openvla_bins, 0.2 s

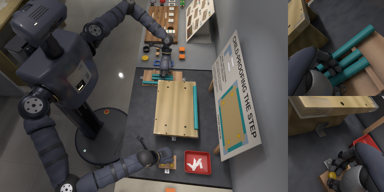R 104 320 981, 7 53 85, 92 -37 16, 10, tips 15 32 124, 23 57 125, 6 56 125, -10 42 58, -22 41 52. L 128 -153 1260, 7 53 84, 16 -84 51, 25, tips 15 -27 124, 23 -67 125, 6 -67 125, -10 -40 66, -22 -39 60. Base. Camera 1035, -7 -53 -85

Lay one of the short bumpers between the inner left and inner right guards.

128 128 128 128 128 128 1 128 128 128 128 128 128 128 128 128 128 128 128 128 128 128 129 124 131 128 128 128 67 128 128 128 128 128 128 128 128 128 128 128 128 128 128 128 128 128 128
